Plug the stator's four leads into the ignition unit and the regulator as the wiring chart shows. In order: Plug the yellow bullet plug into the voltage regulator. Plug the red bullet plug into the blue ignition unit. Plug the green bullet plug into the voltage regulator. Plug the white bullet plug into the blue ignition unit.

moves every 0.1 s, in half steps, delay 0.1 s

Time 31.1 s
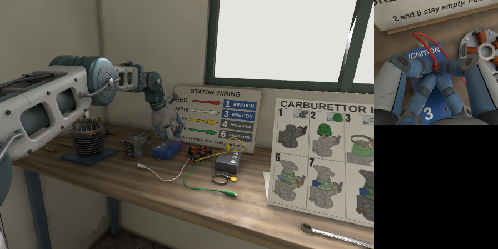C514 R488562442531586540522535409010t500481657i518500656m500510654r490500654e451504347

hold
R499504501
R500506500
R500506500
R500506500
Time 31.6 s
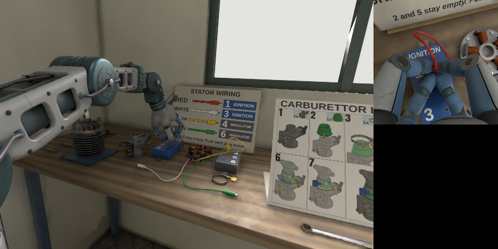C514 R488563442531586540522534409010t500481657i518500656m500510654r490500654e451504347

R500506500
R500506500
R500506500
R500506500
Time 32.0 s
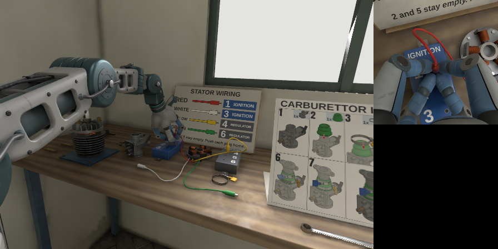C514 R488564442531586540522535409010t500481657i518500656m500510654r490500654e451505347

hold
R500506500
Re500510503
hold
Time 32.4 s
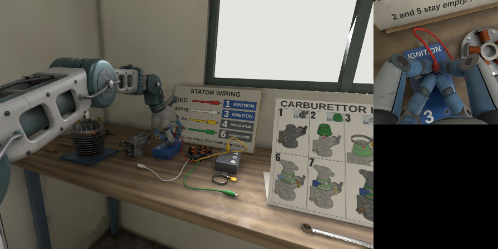C514 R488564442531586540522535409010t500481657i518500656m500510654r490500654e451506347

hold
R501506499489500508500t500511494i484500492m500490494r510500494
R501504499477500516500t500517491i476500486m500482488r518500488
R501504501471500519500t500518490i474500484m500481487r520500487
